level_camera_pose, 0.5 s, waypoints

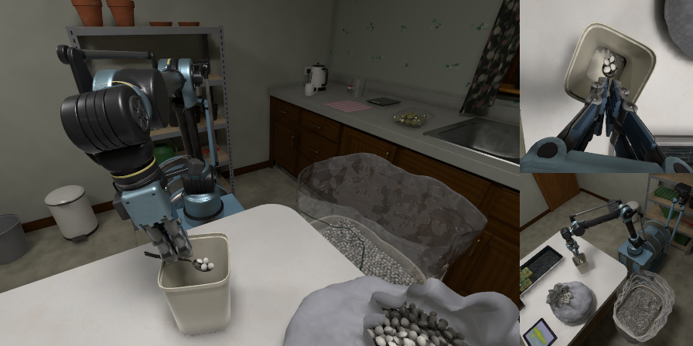R -156 349 332, 16 99 5, 33 0 -95, 6. Camera 1425, 0 50 87, 100 1 0
R461587333516599505533500405006

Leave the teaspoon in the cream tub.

R470596336465593487533500405000
